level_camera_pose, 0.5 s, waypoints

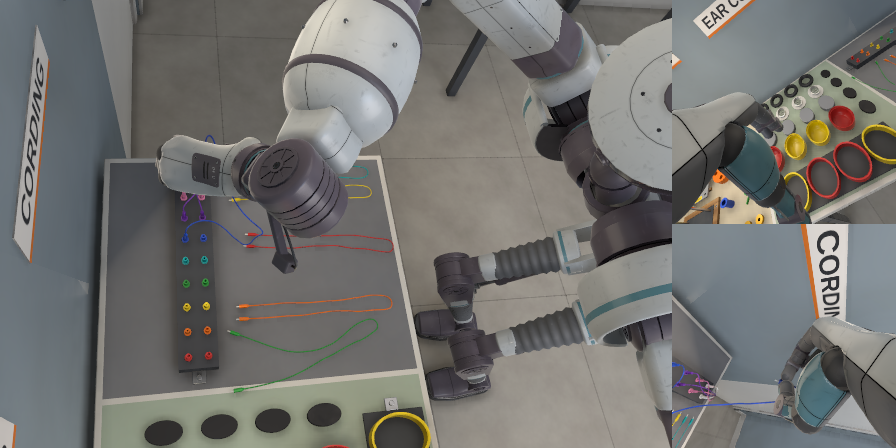R -49 712 463, 2 71 70, -100 0 3, 0, tips 25 48 133, 27 68 136, 8 55 79. L 377 816 -39, 0 100 0, 99 0 11, 119, tips 21 14 152, 30 -130 154, 6 -130 154. Base. Camera 1068, 17 87 46, 98 -19 0
R488678366502571570400500503000t500500500i500500500m500500500 L594704240500600500599500511119t500500500i500500500m500500500 B500500500

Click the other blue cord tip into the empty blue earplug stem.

R466666378457542580412500453000t500506497i501493496
